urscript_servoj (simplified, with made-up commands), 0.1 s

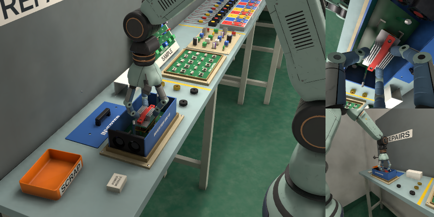R joints 5 9 111 1 49 -5, 408 -32 79, -1 0 -100, 100 -1 -1, 45, tips 0 -29 146, 28 15 146, -27 15 146. Torso joints 148. Base. Camera 48 700 613, 33 -77 -54, -92 -39 0
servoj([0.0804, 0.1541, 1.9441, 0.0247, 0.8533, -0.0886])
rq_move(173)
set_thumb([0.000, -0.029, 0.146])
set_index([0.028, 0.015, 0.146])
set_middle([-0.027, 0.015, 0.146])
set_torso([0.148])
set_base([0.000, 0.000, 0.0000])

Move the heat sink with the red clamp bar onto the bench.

servoj([0.0810, 0.1291, 1.9254, 0.0239, 0.8969, -0.0878])
rq_move(200)
set_thumb([0.000, -0.022, 0.143])
set_index([0.015, 0.009, 0.141])
set_middle([-0.014, 0.009, 0.141])
